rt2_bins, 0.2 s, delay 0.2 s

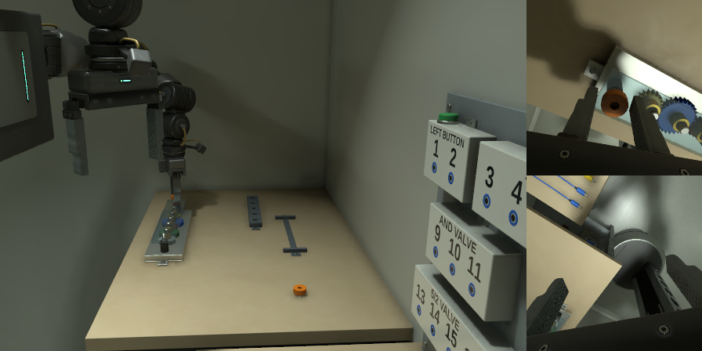R 419 -223 356, 0 0 -100, -59 -80 0, 110. L 323 486 71, 0 0 -100, 37 -93 0, 37. Base. Camera 654 -881 517, -5 96 -27, 100 6 0

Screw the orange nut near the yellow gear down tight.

0 128 128 128 128 128 128 0 128 128 128 128 128 209 169 128 128 128
